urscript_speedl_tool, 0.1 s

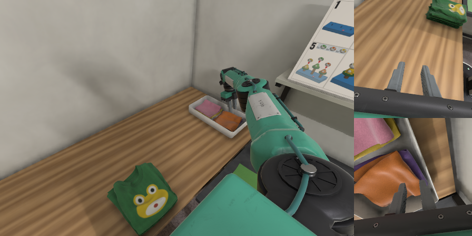R 332 605 804, 26 95 -17, 86 -15 49, 24. L -565 500 17, 49 57 66, 80 -1 -60, 30. Base. Head -43 40. Camera 1440, 0 65 76, 100 0 0

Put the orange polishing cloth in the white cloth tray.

speedl(in_tool([0.001, -0.008, -0.050, -0.03, -0.06, 0.00]), a=5) # right
rq_move(195) # right
speedl(in_tool([-0.003, -0.004, 0.001, 0.00, 0.00, 0.00]), a=5) # left
rq_move(184) # left
set_base([0.000, 0.000, 0.00])
set_head([0.00, 0.00])
